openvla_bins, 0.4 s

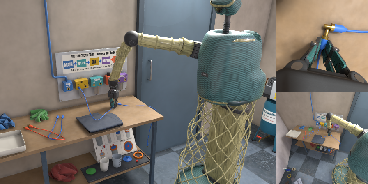R -217 121 2295, -1 91 41, 94 15 -30, 16. Base. Camera 1774, 3 -93 -36

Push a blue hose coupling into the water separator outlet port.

122 133 113 128 128 128 0 128 128 128
